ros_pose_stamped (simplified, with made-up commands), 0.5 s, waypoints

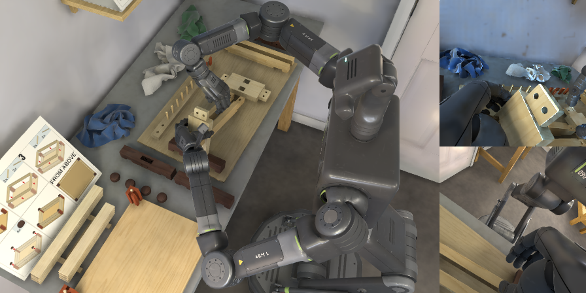R 437 -200 212, 11 -3 -99, -98 19 -11, 27, tips 15 26 125, 21 68 126, 4 68 126, -12 68 121, -27 71 110. L 481 -121 157, -22 -80 -55, -96 26 0, 82, tips 16 1 124, 21 -95 125, 5 -95 125, -12 -95 122, -27 -90 109. Base. Camera 183 617 1223, 16 -53 -83, -97 -25 -3
right_pose: {position: {x: 0.4374, y: -0.1998, z: 0.2121}, orientation: {x: -0.635, y: 0.770, z: -0.045, w: 0.032}}
right_gripper: {position: 0.0271}
right_thumb: {thumb_x: 0.0151, thumb_y: 0.0257, thumb_z: 0.1245}
right_index: {index_x: 0.0213, index_y: 0.0680, index_z: 0.1256}
right_middle: {middle_x: 0.0044, middle_y: 0.0676, middle_z: 0.1259}
right_ring: {ring_x: -0.0122, ring_y: 0.0681, ring_z: 0.1215}
right_little: {little_x: -0.0271, little_y: 0.0708, little_z: 0.1096}
left_pose: {position: {x: 0.4813, y: -0.1209, z: 0.1571}, orientation: {x: 0.534, y: -0.701, z: 0.288, w: 0.374}}
left_gripper: {position: 0.0816}
left_thumb: {thumb_x: 0.0159, thumb_y: 0.0015, thumb_z: 0.1242}
left_index: {index_x: 0.0210, index_y: -0.0952, index_z: 0.1254}
left_middle: {middle_x: 0.0046, middle_y: -0.0952, middle_z: 0.1253}
left_ring: {ring_x: -0.0120, ring_y: -0.0951, ring_z: 0.1215}
left_little: {little_x: -0.0268, little_y: -0.0903, little_z: 0.1087}
base: {forward: 0.0000, left: 0.0000, turn_left: 0.000}

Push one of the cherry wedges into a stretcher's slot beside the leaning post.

right_pose: {position: {x: 0.4373, y: -0.1997, z: 0.2108}, orientation: {x: -0.636, y: 0.770, z: -0.045, w: 0.032}}
right_gripper: {position: 0.0276}
right_thumb: {thumb_x: 0.0150, thumb_y: 0.0258, thumb_z: 0.1245}
right_index: {index_x: 0.0212, index_y: 0.0684, index_z: 0.1256}
right_ring: {ring_x: -0.0122, ring_y: 0.0682, ring_z: 0.1215}
right_little: {little_x: -0.0271, little_y: 0.0710, little_z: 0.1096}
left_pose: {position: {x: 0.4903, y: -0.0855, z: 0.2061}, orientation: {x: 0.535, y: -0.701, z: 0.288, w: 0.374}}
left_gripper: {position: 0.0920}
left_thumb: {thumb_x: 0.0154, thumb_y: 0.0070, thumb_z: 0.1244}
left_index: {index_x: 0.0210, index_y: -0.1002, index_z: 0.1254}
left_middle: {middle_x: 0.0046, middle_y: -0.1001, middle_z: 0.1253}
left_ring: {ring_x: -0.0120, ring_y: -0.1012, ring_z: 0.1215}
left_little: {little_x: -0.0277, little_y: -0.1011, little_z: 0.1041}
base: {forward: 0.0001, left: -0.0003, turn_left: 0.000}
